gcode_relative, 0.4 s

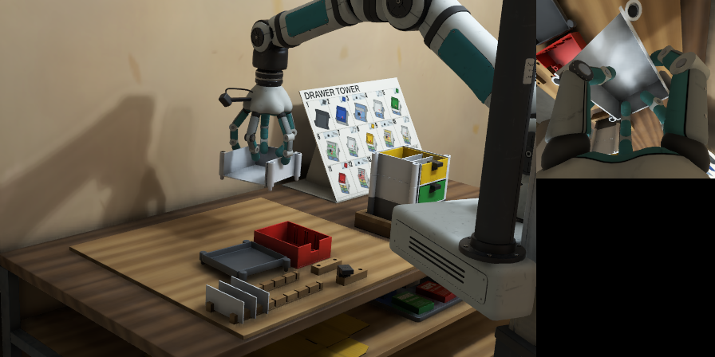R 718 210 989, 1 0 -100, 59 -81 0, 52, tips 0 -37 146, 60 -17 147, 19 26 147, -19 27 146, -60 -17 147. Base. Camera -932 890 1447, 89 -37 -28, -37 -93 5

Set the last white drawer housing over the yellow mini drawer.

G91 G1 X-37.5 Y-73.7 Z35.5 A-0.1 B0.2 C20.2 S52.1
